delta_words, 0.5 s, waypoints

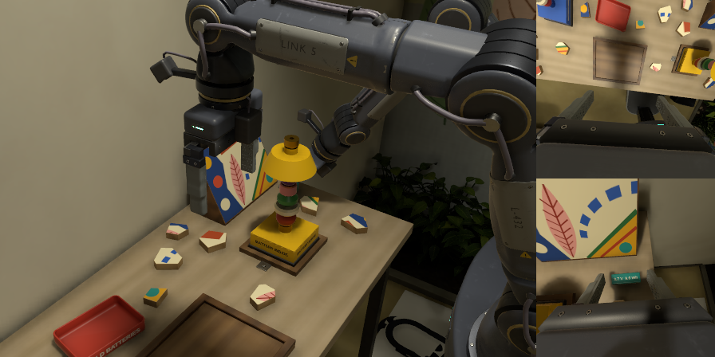R 88 720 1136, -49 82 30, 52 0 85, 73. L -41 416 640, 0 100 0, 49 0 87, 110. Base. Camera 1566, 2 54 84, 100 -4 0

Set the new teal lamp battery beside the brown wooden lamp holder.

R down 24 L right 0 B500500500
